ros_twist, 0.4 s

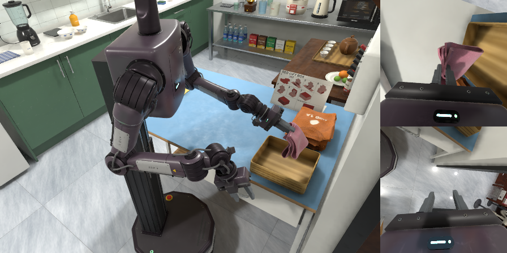R 398 -236 980, 46 0 -89, 89 0 46, 46. L 571 96 1022, 88 -25 -41, -39 13 -91, 9. Base. Camera 372 -785 1739, -20 75 -63, 98 21 -6

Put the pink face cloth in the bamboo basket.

right_twist: {linear: {x: 0.000, y: 0.000, z: 0.000}, angular: {x: 0.00, y: 0.00, z: 0.00}}
right_gripper: {position: 0.046}
left_twist: {linear: {x: 0.072, y: -0.020, z: -0.057}, angular: {x: 0.07, y: 0.22, z: -0.30}}
left_gripper: {position: 0.005}
cmd_vel: {linear: {x: 0.000, y: 0.000}, angular: {z: 0.000}}
